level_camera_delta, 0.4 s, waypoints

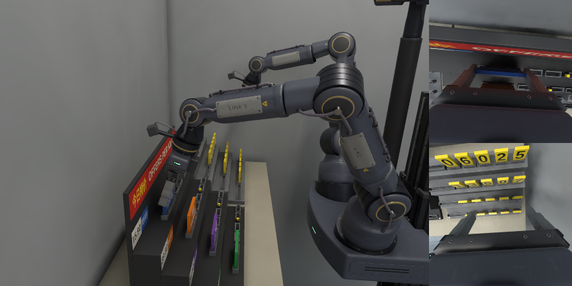R 102 366 1405, -34 94 3, 8 0 100, 110. L -112 408 797, -34 94 3, 8 0 100, 99. Base. Camera 620, 1 33 94, 100 -2 0

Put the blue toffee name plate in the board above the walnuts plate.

R500500500500500500500 L500501499500500500492 B500500500
